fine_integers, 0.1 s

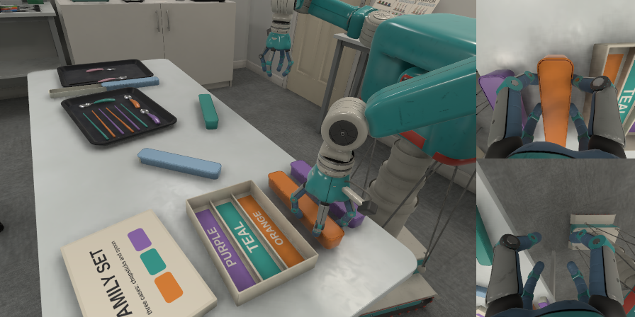R 407 -306 139, 1 1 -100, -70 71 0, 60, tips 0 -37 123, 36 0 123, 0 36 123, -36 0 123. L 521 280 36, -1 0 -100, 54 84 0, 58, tips 0 35 122, 36 0 122, 0 -36 122, -36 0 122. Base. Camera 803 626 455, -24 -79 -57, -97 25 6
40667,-30588,13914,-11871,28984,26,5954,0,-3677,12264,3619,0,12291,0,3617,12290,-3616,0,12291,52063,27965,3597,-8904,-30041,38,5751,0,3526,12224,3579,0,12237,0,-3565,12244,-3560,0,12233,0,0,0

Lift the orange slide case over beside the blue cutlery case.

40642,-30594,13932,-11870,28980,25,5989,0,-3668,12297,3654,0,12297,0,3653,12296,-3652,0,12297,51818,27123,6415,-9029,-29986,39,4262,0,1302,11424,434,0,10938,0,-418,10941,-422,0,10936,0,0,-1
